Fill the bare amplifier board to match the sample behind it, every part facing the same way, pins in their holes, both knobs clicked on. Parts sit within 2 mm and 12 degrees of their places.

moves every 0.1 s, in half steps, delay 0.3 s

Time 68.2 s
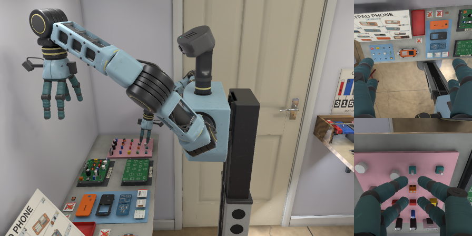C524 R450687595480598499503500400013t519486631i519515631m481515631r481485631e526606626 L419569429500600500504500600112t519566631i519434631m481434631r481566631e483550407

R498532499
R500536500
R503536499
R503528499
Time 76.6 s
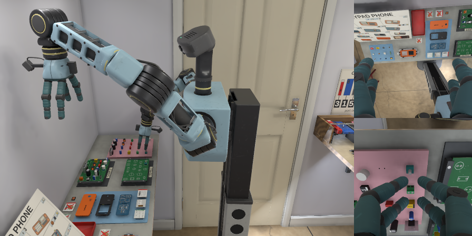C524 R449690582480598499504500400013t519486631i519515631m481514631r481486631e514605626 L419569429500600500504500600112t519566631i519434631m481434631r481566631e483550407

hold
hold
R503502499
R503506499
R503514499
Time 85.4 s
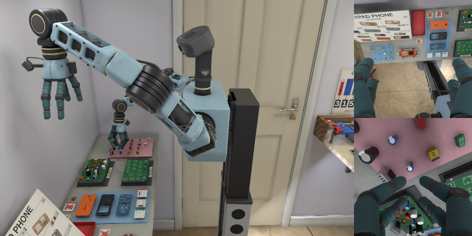C524 R415687577492598482591500459018t518483631i519517631m481517631r481484631e484604616 L419569429500600500504500600112t519566631i519434631m481434631r481566631e483550407

R503528499
hold
hold
hold
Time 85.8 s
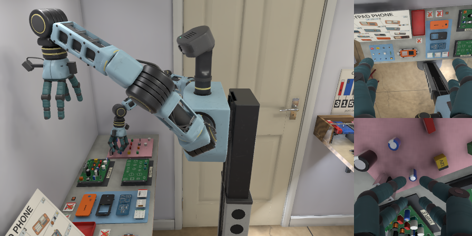C524 R415694577492598482592500460018t518483631i519517631m481517631r481484631e483606615 L419569429500600500504500600112t519566631i519434631m481434631r481566631e483550407

hold
R502502501t500505500i500495500m500494500r500504500
R502504501500502500500
Rt500505500i500494500
Rt500505500i500494500m500494500r500504501
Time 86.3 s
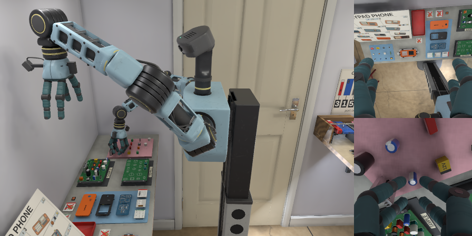C524 R415696577492598482592500460018t518483631i519517631m481517631r481484631e482606615 L419569429500600500504500600112t519566631i519434631m481434631r481566631e483550407

Rt500500499i500499500m500494500r500504501
Rt500500499r500504500
Ri500500499m500495500r500506500
Rr500506500
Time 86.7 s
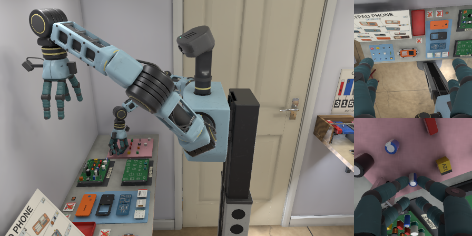C524 R415696577492598482591500459009t518488632i519513632m481510631r481488631e482607614 L419569429500600500504500600112t519566631i519434631m481434631r481566631e483550407

Rt500503499i500492497m500495498r500505498
Rt500506498i500487495m500491495r500509495
Rt500507498i500486495m500489494r500510494
Rt500508497m500489494
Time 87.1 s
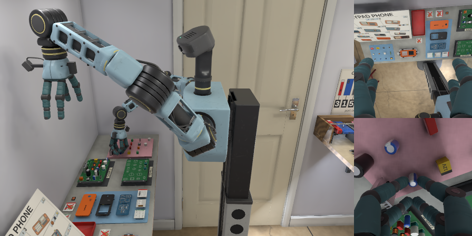C524 R415696577492598482591500459011t518487631i519514632m481506632r481492632e482607614 L419569429500600500504500600112t519566631i519434631m481434631r481566631e483550407

R503494499
R503486499
R503470497
R505454493e503482503
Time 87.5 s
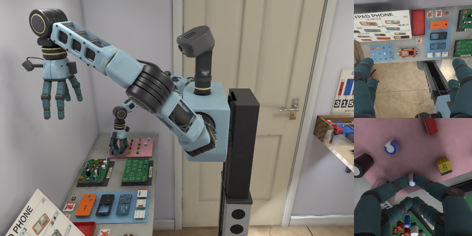C524 R415696577492598482591500459008t518487631i519511631m481505631r481493631e482607614 L419569429500600500504500600112t519566631i519434631m481434631r481566631e483550407

R518448477e510476508
R536450454
R562466422
R582480393
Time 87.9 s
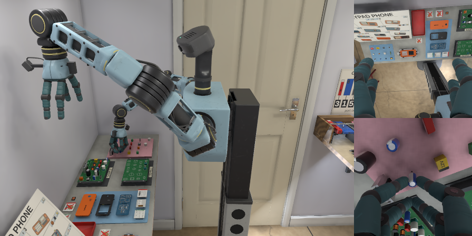C524 R415692577491598482591500459008t518487631i519511631m481504631r481493631e484604616 L419569429500600500504500600112t519566631i519434631m481434631r481566631e483550407

R596490375
R604496365
R608502363e467500480
R606510366e455504469
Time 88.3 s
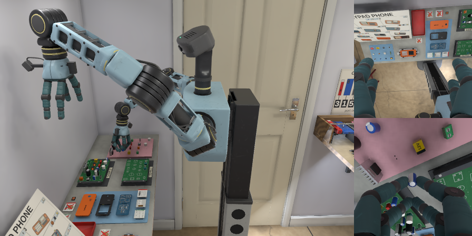C524 R424687565491598483591501459008t518487631i519511631m481504631r481493631e486602617 L419569429500600500504500600112t519566631i519434631m481434631r481566631e483550407

R593520382e448506464
R575526405e450514463
R551526439
R529520466
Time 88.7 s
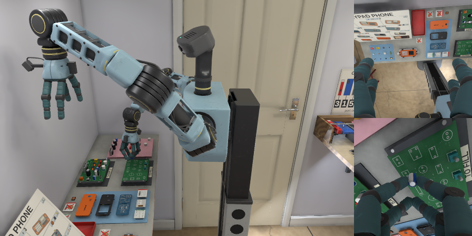C524 R441688542491598483591501459008t518487631i519511631m481504631r481493631e480603613 L419569428500600500504500600112t519566631i519434631m481434631r481566631e483551407

hold
hold
hold
hold
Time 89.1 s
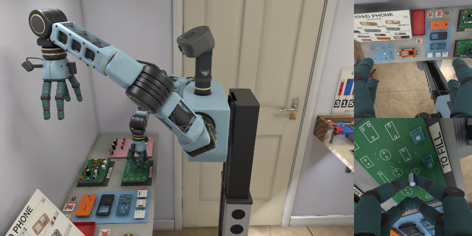C524 R447691535491598482591501459008t518487631i519511631m481504631r481493631e475605609 L419569428500600500505500600112t519566631i519434631m481434631r481566631e483551407

hold
R502502501498500499500
R502504501497500497500
R504504502
R504506502
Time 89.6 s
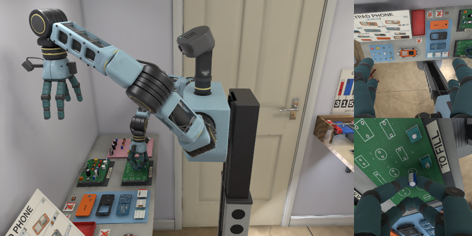C524 R448692534492598482591500459008t518487631i519511631m481504631r481493631e475605609 L419569428500600500504500600112t519566631i519434631m481434631r481566631e483551407

hold
R502506501
hold
R502506501
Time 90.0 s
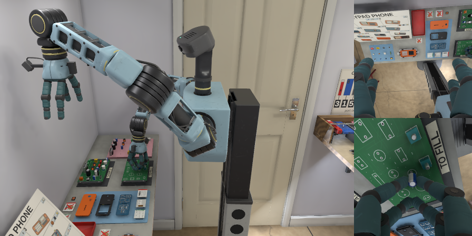C524 R448693534493598481591498459008t518487631i519511631m481504631r481493631e476605610 L419569428500600500504500600112t519566631i519434631m481434631r481566631e483551407

R502506501
R502506501
R503506499
R503506499
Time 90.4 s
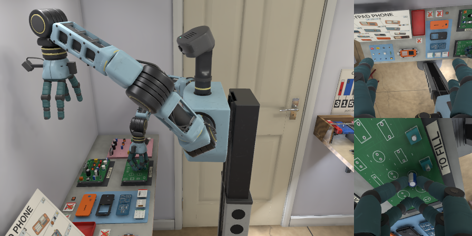C524 R448694535493598481591498459008t518487631i519511631m481504631r481493631e476606610 L419569428500600500504500600112t519566631i519434631m481434631r481566631e483551407

hold
R502502501
hold
hold
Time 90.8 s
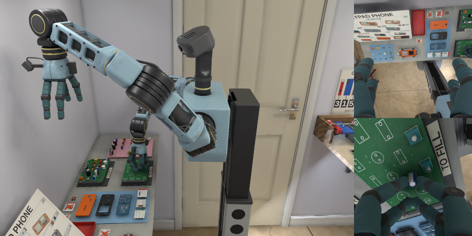C524 R448694534493598481591498459008t518488630i519511631m481504631r481493631e475606609 L419569428500600500504500600112t519566631i519434631m481434631r481566631e483551407

R502500501t500504499i500494498m500495498r500505498
R502498501t500499500i500499500m500501500r500501500
Rt500498500i500502500m500502500r500498500
Rt500496500i500504500m500504500r500496500
R502494501t500496500i500505500m500504500r500495500
R502488501
R497470507499502502500t500501500m500508500r500494500
R490452520499508502500t500501500m500507500
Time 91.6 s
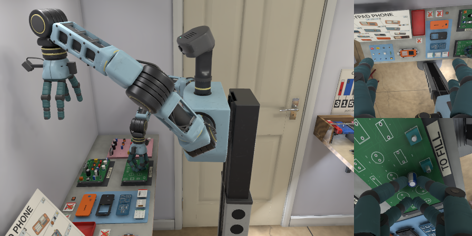C524 R448694535493598481591498459015t518484631i519515632m481508631r481490631e475606609 L419569428500600500504500600112t519566631i519434631m481434631r481566631e483551407

R471440551500518500500m500506500r500496500
R451436584500528500500
R432448613500536500500
R422464632500542500500
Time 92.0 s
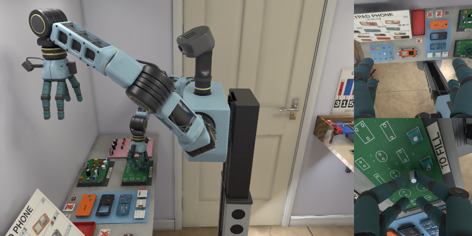C524 R447690536492598481590499457018t518484631i519517632m481515631r481485631e479604612 L419569428500600500504500600112t519566631i519434631m481434631r481566631e483551407

R416480643500544500500t500499500
R414490648502546501500e543496522
R413496650502546501500e527496513
R413498650502546501500e513498505
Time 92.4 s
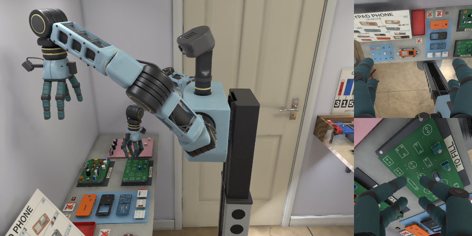C524 R436682553489598482581498441018t518484631i519517632m481517631r481483631e489602619 L419569429500600500504500600112t519566631i519434631m481434631r481566631e483551407

R415500651502548501500e499500497
R414500653504548502500e488500493
R414500653504548502500
R415500651504546502500
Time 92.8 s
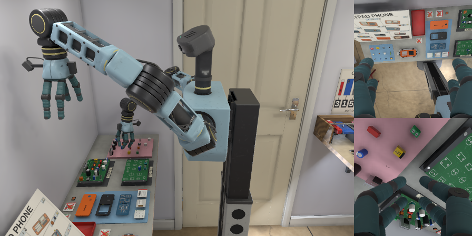C524 R423681576485598485564498423019t518483631i519517632m481517631r481483631e493601620 L419569429500600500504500600112t519566631i519434631m481434631r481566631e483550407

R418500644504544502500
R426502630504542502500
R443510598504534502500
R463524565504524502500
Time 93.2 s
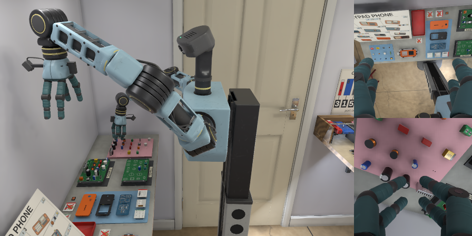C524 R409682600483598490543498410019t518483631i519517632m481517631r481483631e489602619 L419569429500600500505500600112t519566631i519434631m481434631r481566631e483550407

R482542534
R492558514
R498564504e475524481
R501560498
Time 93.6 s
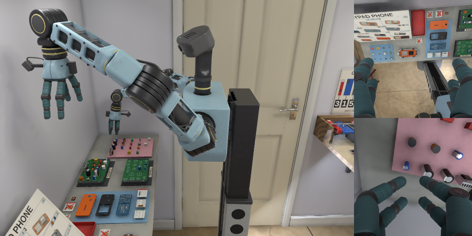C524 R400685616481598494526499404019t518483631i519517632m481517631r481483631e483605615 L419569429500600500505500600112t519566631i519434631m481434631r481566631e483550407

R503544499
R501528498
R503514499
hold
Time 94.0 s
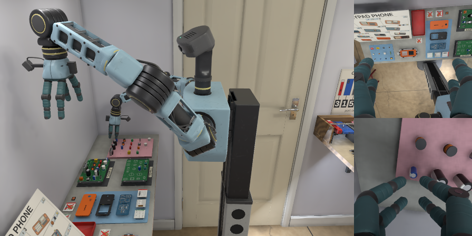C524 R399694616481598495526500403019t518483631i519517632m481517631r481483631e480608613 L419569429500600500504500600112t519566631i519434631m481434631r481566631e483550407

hold
hold
R503500497500498500500t500504500i500493499m500495500r500505500
hold
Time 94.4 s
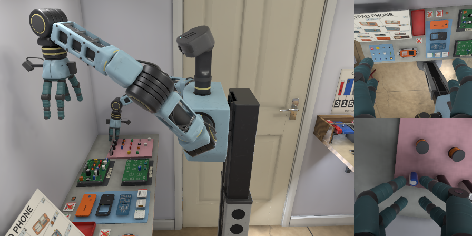C524 R399696616481598495526500403019t518483631i519517632m481517631r481483631e479609612 L419569429500600500504500600112t519566631i519434631m481434631r481566631e483550407

Rt500504500m500495500r500505500
R503498497500498500500t500504500i500495500m500495500r500505500
Rt500499500i500501500m500495500r500505500
Rm500495500r500505500
Ri500500499m500495500r500505500
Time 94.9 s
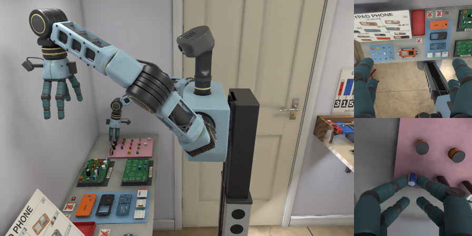C524 R400696616481598495527500404011t518486631i519513631m481512631r481488631e479609612 L419569429500600500504500600112t519566631i519434631m481434631r481566631e483550407

Rt500501500i500497499m500499500r500501500
Rt500505498i500492497m500495497r500505497
Rt500508497i500487495m500490494r500510494
Rt500508497
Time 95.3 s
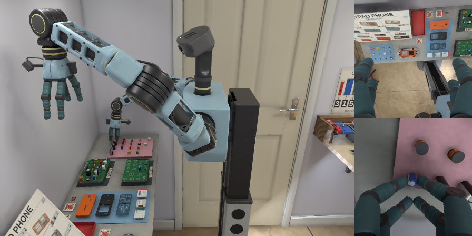C524 R400696616481598494527500404012t518485631i519513631m481507631r481493631e479609612 L419569429500600500504500600112t519566631i519434631m481434631r481566631e483550407

hold
R501494498r500509496
R501486498m500491496
R503468499
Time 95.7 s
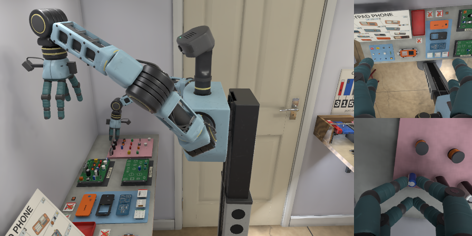C524 R400696616481598494527500404008t518487630i519511631m481506630r481494630e479609612 L419569429500600500504500600112t519566631i519434631m481434631r481566631e483550407

R505452498500506500500
R515442489500524500500
R524442479500546500500
R542456465500574500500e537466526
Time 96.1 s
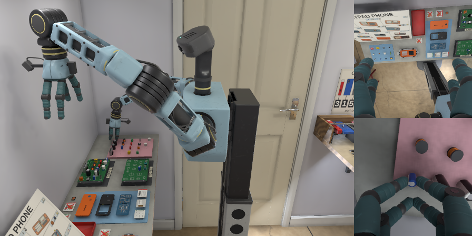C524 R399694616481598495527500404008t518487630i519511631m481506630r481494630e481608613 L419569429500600500504500600112t519566631i519434631m481434631r481566631e483550407

R556472454500596500500e538470524
R568484444498610499500e535474521 Le497496501
R575494438498618499500
R580498436498620499500
